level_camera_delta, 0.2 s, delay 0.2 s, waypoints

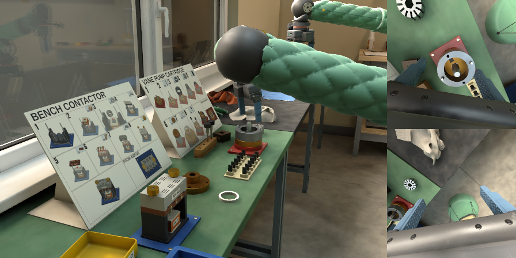R 439 193 1558, 0 100 -1, 87 0 49, 110. L 199 350 1273, 16 99 7, 40 0 -92, 97. Camera 474, 0 30 95, 100 1 0

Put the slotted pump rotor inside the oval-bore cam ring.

R499501500500499500500 L530504593496463505481
